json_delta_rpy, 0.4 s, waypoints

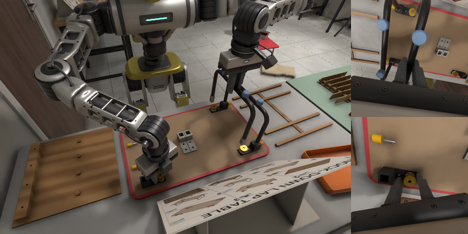R 525 -103 41, 0 0 -100, -45 89 0, 33. L 396 175 217, 0 0 -100, 6 -100 0, 13. Base. Camera 813 -124 591, -67 17 -72, 27 96 -2

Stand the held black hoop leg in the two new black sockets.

{"right": {"position": {"x": 0.0, "y": 0.1, "z": 0.0}, "rotation": {"roll": 0.4, "pitch": 0.1, "yaw": -0.9}, "grip": 0.00}, "left": {"position": {"x": -0.1, "y": 0.0, "z": 0.5}, "grip": 0.00}}
